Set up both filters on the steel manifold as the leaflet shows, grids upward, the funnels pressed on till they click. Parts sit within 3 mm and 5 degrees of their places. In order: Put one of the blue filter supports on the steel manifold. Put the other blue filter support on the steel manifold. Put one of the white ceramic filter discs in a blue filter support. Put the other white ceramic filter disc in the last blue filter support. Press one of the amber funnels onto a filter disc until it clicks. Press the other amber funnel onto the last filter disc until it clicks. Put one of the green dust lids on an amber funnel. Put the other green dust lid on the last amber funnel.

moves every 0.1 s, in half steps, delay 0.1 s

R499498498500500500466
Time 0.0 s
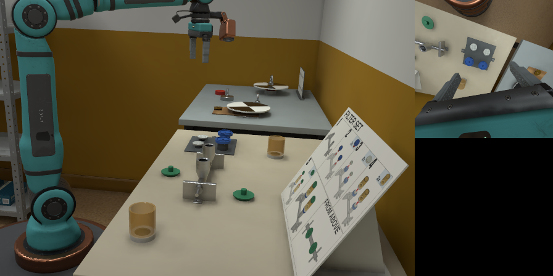C517 R494546625500600500460500592110

R503508501
R510524501
R526552502
R541580504
R552602506
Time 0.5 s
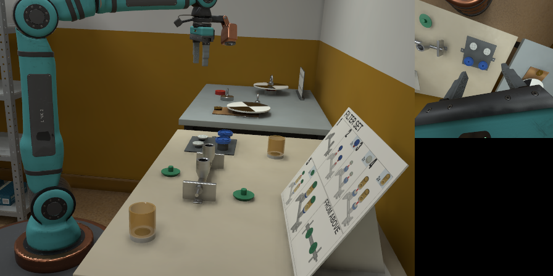C517 R498552626500600500460500592076

R560618508
R563624509
R565626508
R565628508
R564628506
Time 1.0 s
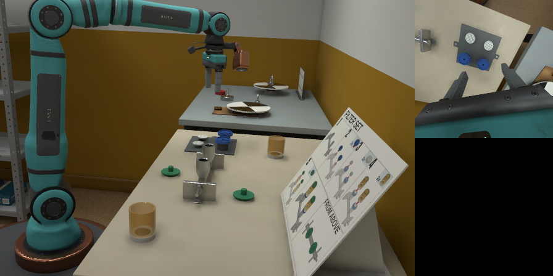C517 R510577627500600500460500592076

R559626506
R554622505
R542606506
R528582503
R516552502
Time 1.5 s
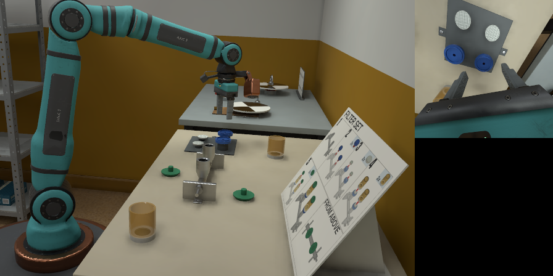C517 R521601629500600500460500592076

R506526501
hold
hold
R499498498
hold
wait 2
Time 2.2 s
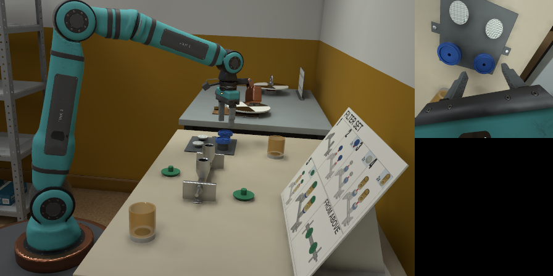C517 R522604629500600500460500592076

R497496499
hold
R496496498
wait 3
R498500501
R498512501
R498530501
R498548501
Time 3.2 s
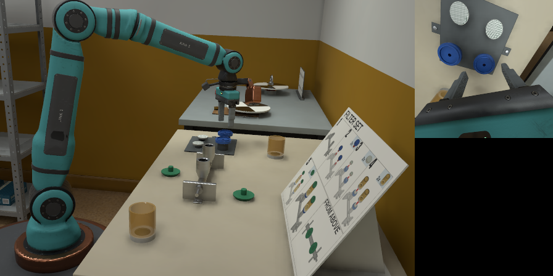C517 R522605629500600500460500592076

R500560500
R500556500
R500546500
R497526499
hold
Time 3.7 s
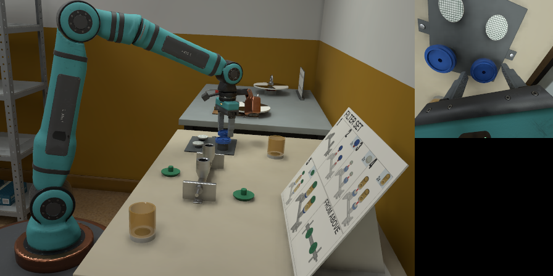C517 R522616629500600500460500592076

R497502499
R499498498500500500475
hold
hold
hold
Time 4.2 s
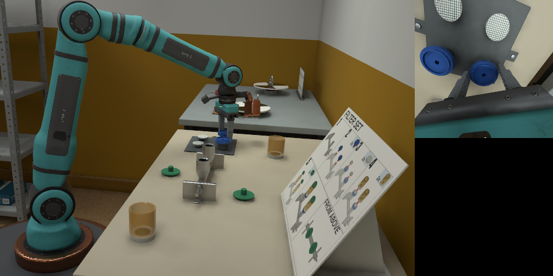C517 R522617629500600500460500592056

hold
R498498501500500500492
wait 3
R499480498
R499462498
R498438497
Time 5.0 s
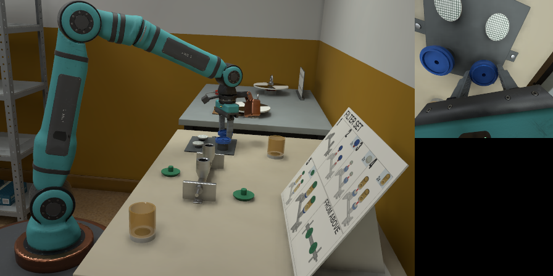C517 R522616629500600500460500592056

R496426491
R493420464
R486422432
R482434400
R477450378
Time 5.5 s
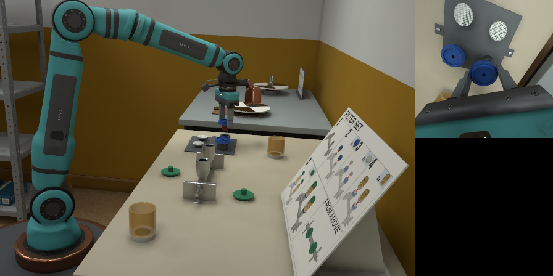C517 R521602623500600500460500592056

R477466367
R475476361
R474480359
R474482359
R474482359
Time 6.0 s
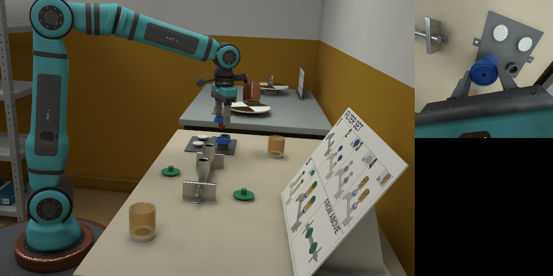C517 R516596596500600501460499592056

R474482359
R474482359
R474484359
R474482359
R474482359
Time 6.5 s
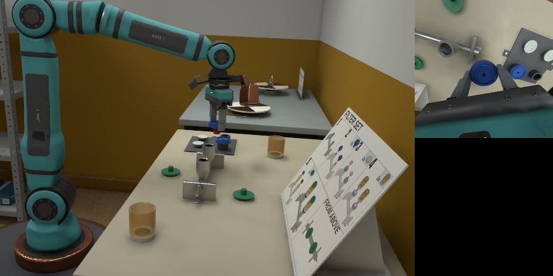C517 R511593568500600501460499592056

R474482359
R474482359
R474484359
R474486359
R475492363
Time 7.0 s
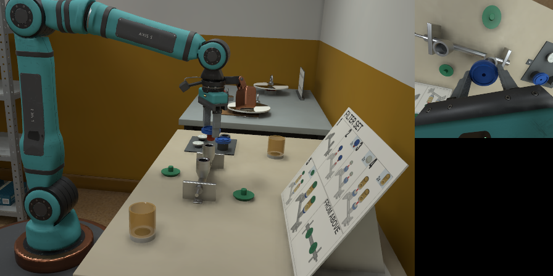C517 R506590540500600501460499592056

R477500374
R481510402
R488518434
R491516465
hold
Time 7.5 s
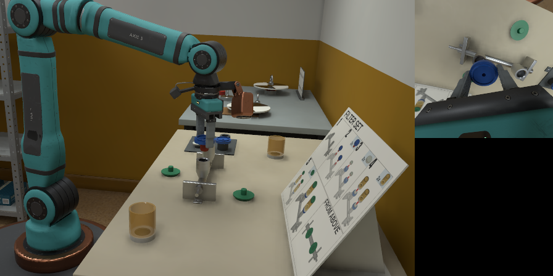C517 R502591519500600500460500592056

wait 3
R498498501
hold
hold
R497498502
hold
hold
R498510501
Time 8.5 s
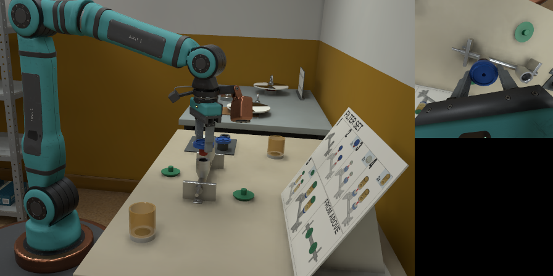C517 R502592518500600500460500592056

R498524501
R498534501
R498536501
R497536499
R497532499
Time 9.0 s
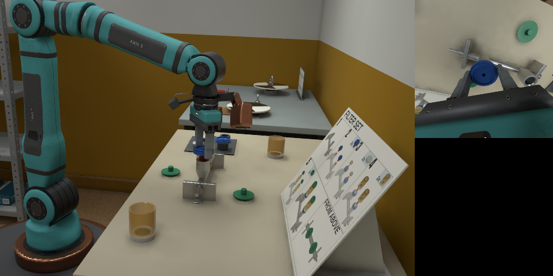C517 R502598518500600500460500592056

R498522501
hold
R497502502
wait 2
R496500501500500500520
hold
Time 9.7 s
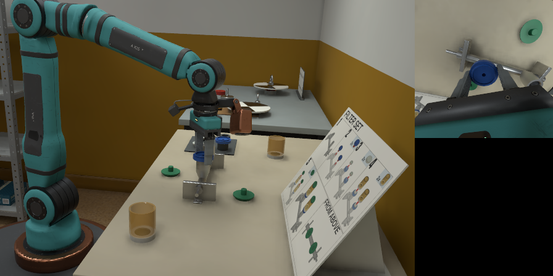C517 R502601518500600500460500592056

hold
R498496501
R498486501
R498468501
R506448513
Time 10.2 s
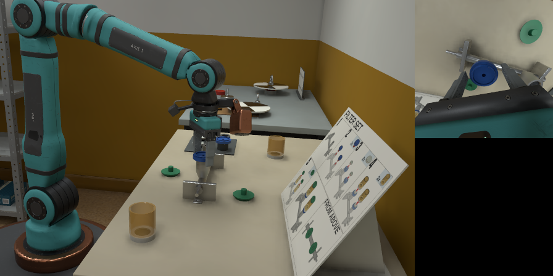C517 R502600518500600500460500592076

R522432533
R541438562
R559462590
R565492613
R560512628
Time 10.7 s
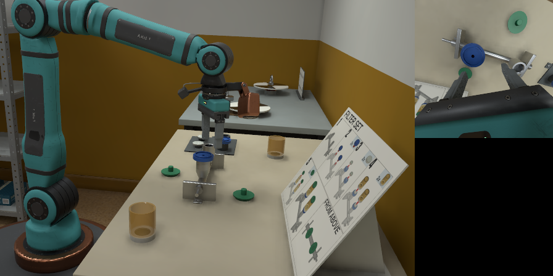C517 R510591530499600500460500592076

R550520637
R534524643
R525524647
R513524647
R507524649
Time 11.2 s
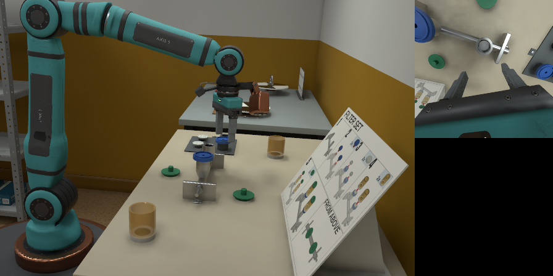C517 R519596558499600499460500592076

R500526649
R498526650
R495526649502500499500
R496524646
R495524642
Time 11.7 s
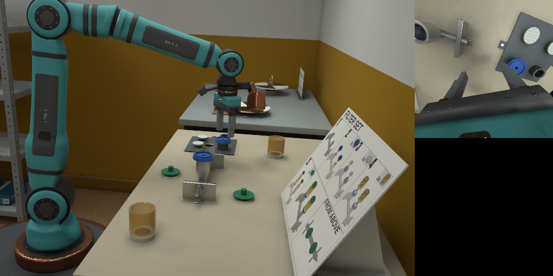C517 R519601588500600499460501592076

R495520623
R495516597
R497510564
hold
hold
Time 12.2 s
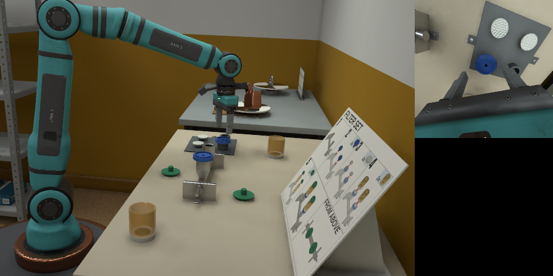C517 R519605606500600499460500592076

R498498504
hold
hold
R497512499
R499528498
R499548498
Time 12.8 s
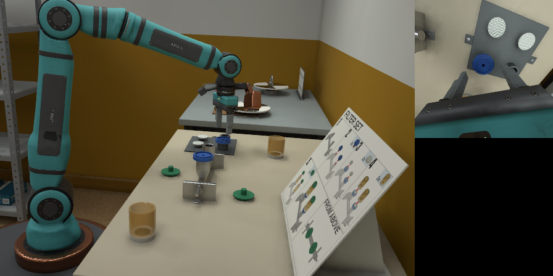C517 R519606607500600500460500592076

R499558498
R497556499
R497544499
R498526501
hold
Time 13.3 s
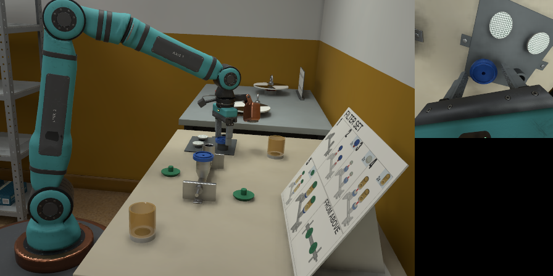C517 R519617606500600500460500592076

hold
R497498499500500500475
hold
hold
hold
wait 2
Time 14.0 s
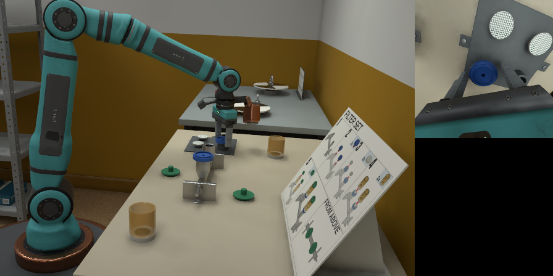C517 R519617607500600500460500592057

hold
hold
R500498500500500500492
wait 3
R497480499
R497462499
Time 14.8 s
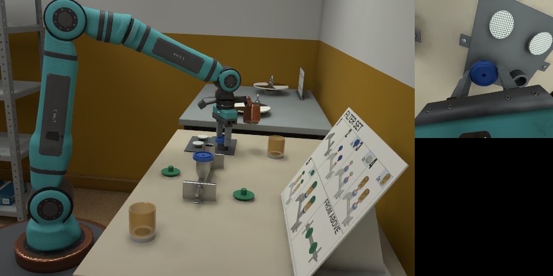C517 R519617607500600500460500592056

R497440495
R495428484
R488428453
R480430419
R472438389
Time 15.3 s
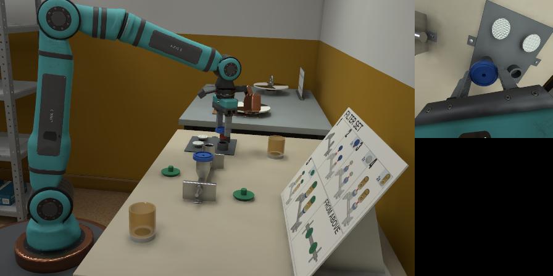C517 R518604601500600500460500592056

R470446374
R468452368
R468456365499500498500
R467458363
R467460363
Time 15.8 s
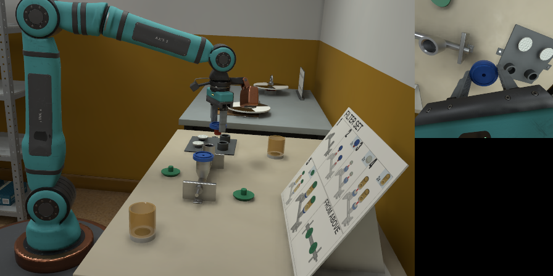C517 R511594572500600501460499592056

R468466365
R471476376
R475492401
R483506430
R489510462
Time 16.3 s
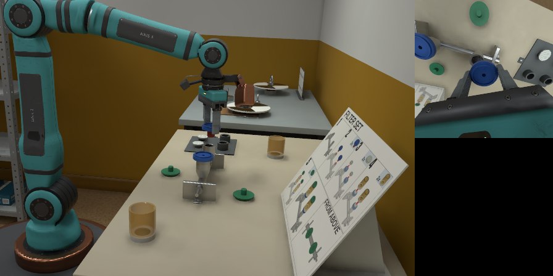C517 R506591552501600501460500592056

hold
R497502495
hold
hold
R497510499
R497522499
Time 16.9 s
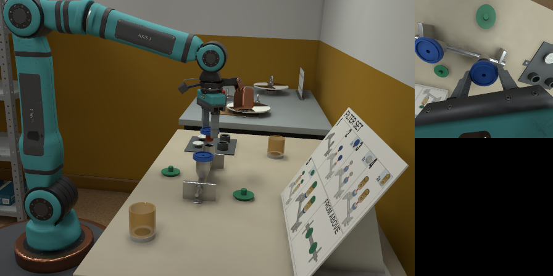C517 R506592550500600500460500592056

R497534499
R498536501
R498536501
R497532499
R497522499
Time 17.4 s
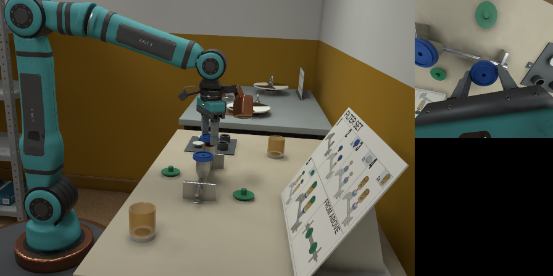C517 R506599550500600500460500592056

hold
hold
hold
R498500501500500500520
hold
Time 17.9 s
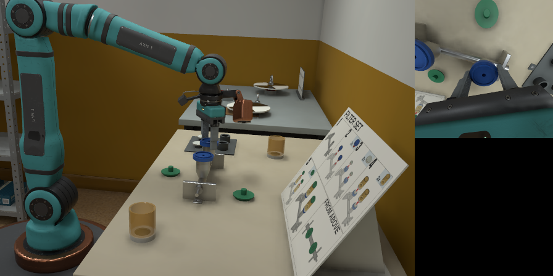C517 R506601550500600500460500592064

hold
hold
R497488499
R497472499
R502448511
R509428528
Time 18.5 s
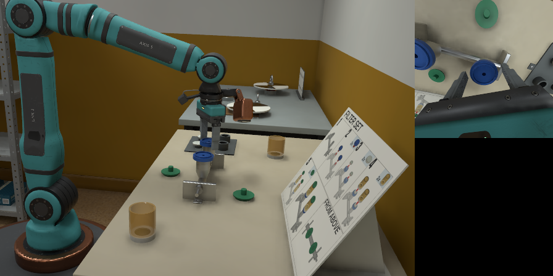C517 R506598550500600500460500592076

R520432556500500500480
R533460586
R536494613
R532520628
R517532635
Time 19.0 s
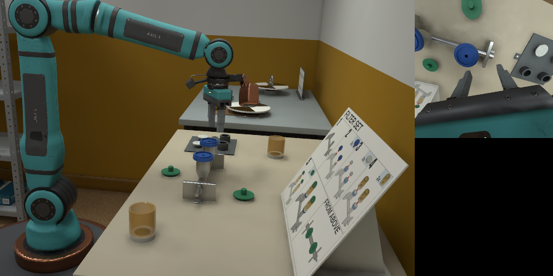C517 R512592567500600500460500592056

R501538636
R488538635
R478538634
R471538634
R464540634
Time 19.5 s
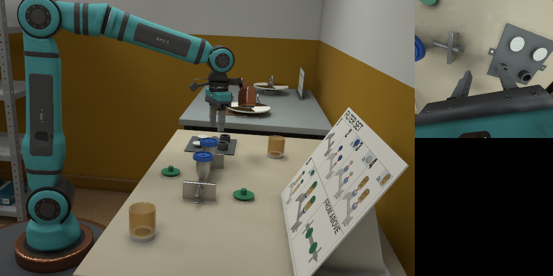C517 R511599593500600499460501592056

R461540634
R458540633
R461538629
R461538622
R464532605
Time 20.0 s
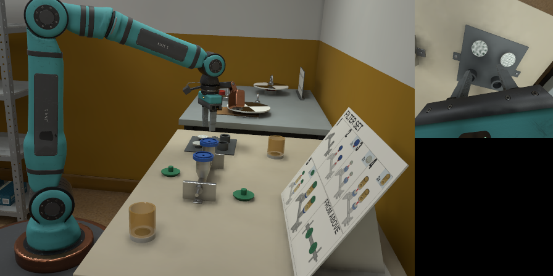C517 R504608620500600499460501592056

R473524583
R481514555
hold
R493502512
hold
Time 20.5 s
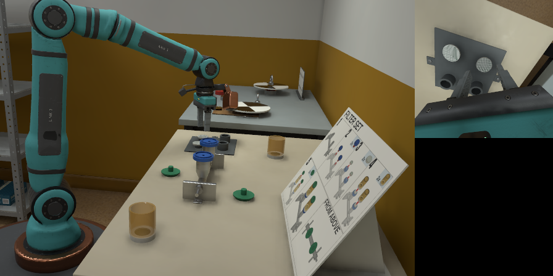C517 R500611631500600500460500592056

hold
hold
hold
hold
R501498497
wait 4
R499508498
R499518498
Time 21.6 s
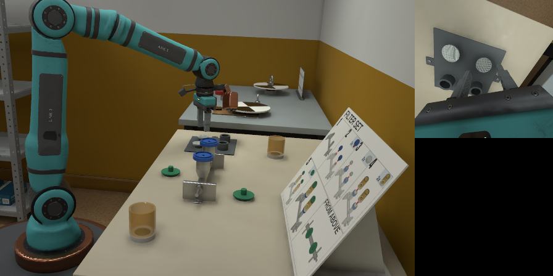C517 R501611631500600500460500592056

R499530498
R497534499
R496534498
R497528499
R499516498
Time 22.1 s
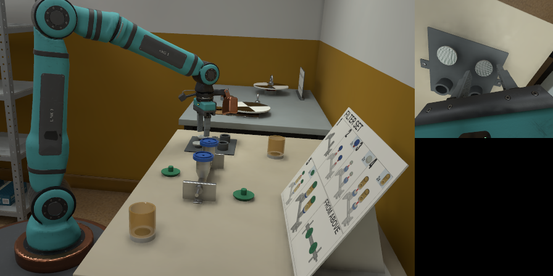C517 R500617631500600500460500592056

hold
hold
R497500499500500500480
hold
hold
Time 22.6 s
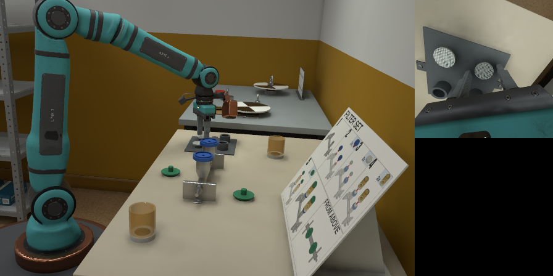C517 R500619631500600500460500592040

hold
R499498498
R499498498500500500495
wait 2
R499480498
R501460490
R502434463
R503422431
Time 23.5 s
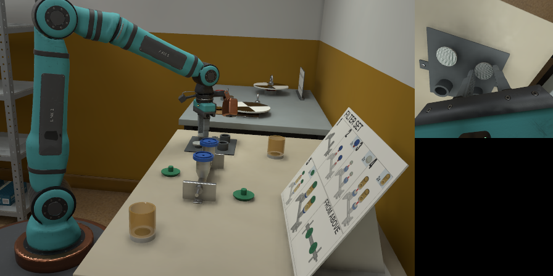C517 R501615629500600500460500592040

R505422399
R507434376
R510444362
R511454356
R510456355
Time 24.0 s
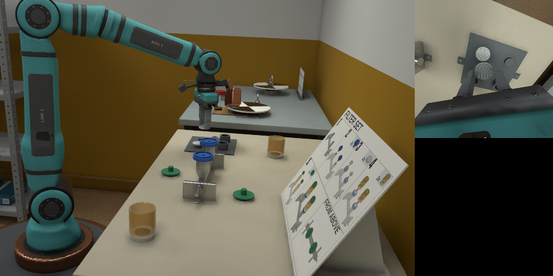C517 R502602606500600501460499592040

R508460353
R508458353
R510460352
R510460352
R510462352
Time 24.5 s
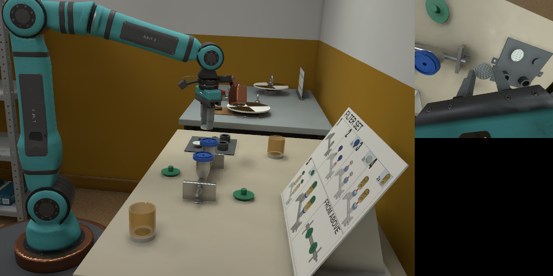C517 R504594577500600501460499592040

R509468357
R509476365
R508494392
R504508423
R501512458
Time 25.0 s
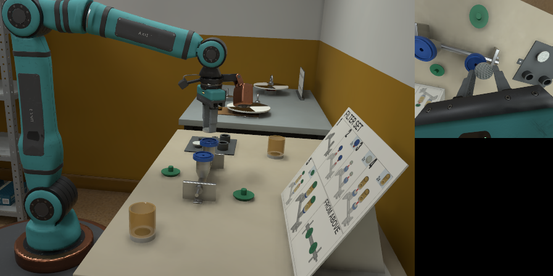C517 R506590552500600501460499592040

R500508481
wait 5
R497498502
hold
hold
R497508502
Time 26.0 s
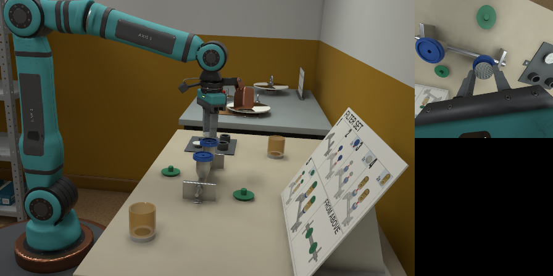C517 R506592550500600500460500592040

R499518503
R499524503
R498522501
hold
R497506499
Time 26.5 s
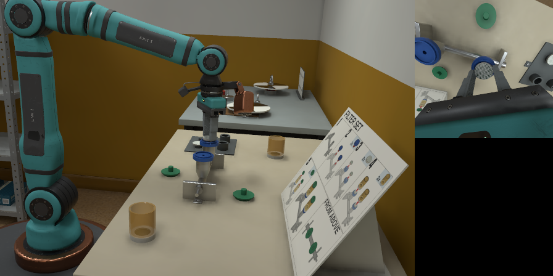C517 R506596550500600500460500592040

hold
hold
hold
hold
R498498501500500500516
hold
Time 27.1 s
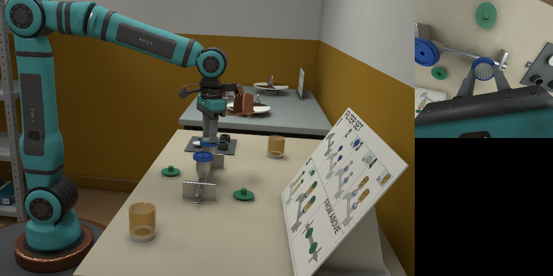C517 R506596550500600500460500592040

hold
hold
R497488502
R496474505
R492464524
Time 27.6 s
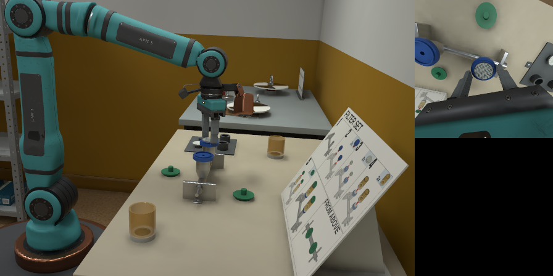C517 R506595550500600500460500592056

R489464555
R485476589
R480496614
R477516625
R477530628
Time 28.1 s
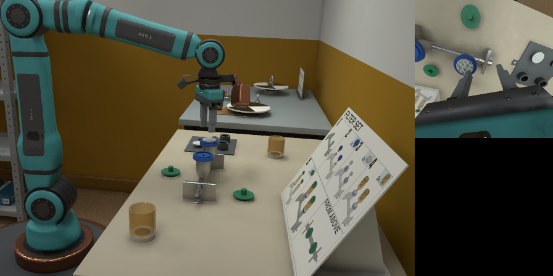C517 R503592567500600500460500592056

R477538628
R475540629
R475542629
R476544626
R477546621
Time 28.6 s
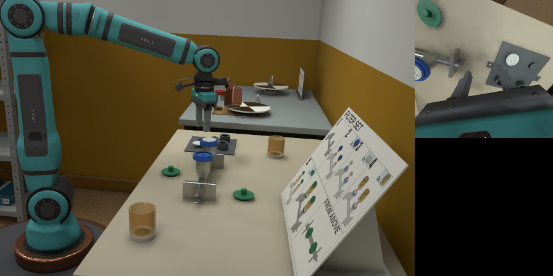C517 R499600592500600499460501592056

R478550613
R482550593
R488546565
R492534539
R495520518
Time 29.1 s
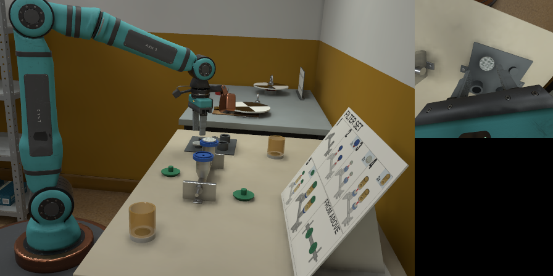C517 R496610610500600500460500592056

hold
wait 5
R499498498
hold
hold
R499508498
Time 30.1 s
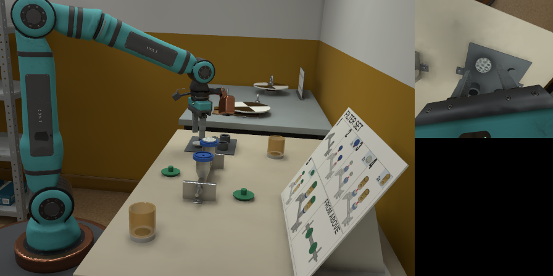C517 R496611610500600500460500592056

R499520498
R499532498
R499536498
R499534498
R499528498
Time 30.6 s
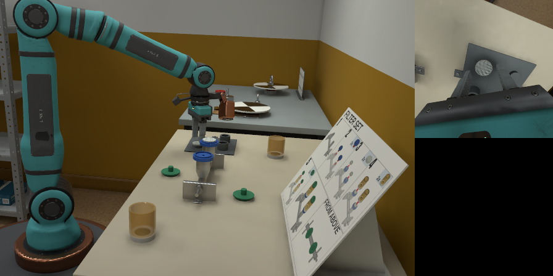C517 R496617610500600500460500592056

R499518498
hold
hold
R499498498500500500481
hold
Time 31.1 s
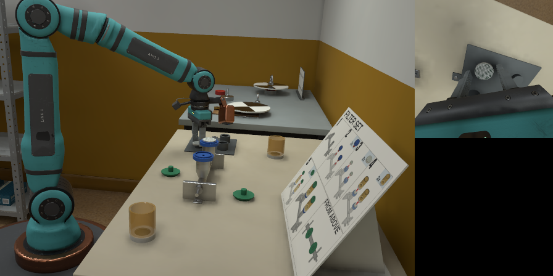C517 R496619610500600500460500592052

hold
hold
hold
R498498501499500498495
hold
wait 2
